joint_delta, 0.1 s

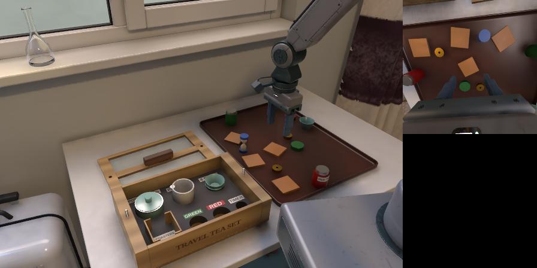R joints 9 42 26 110 -30 35 -73, 534 91 92, 0 0 -100, 94 33 0, 64. Torso joints 532. Base. Camera -236 413 594, 83 -10 -55, -12 -99 -1

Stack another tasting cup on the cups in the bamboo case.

R551532502442497526436500 B500500500
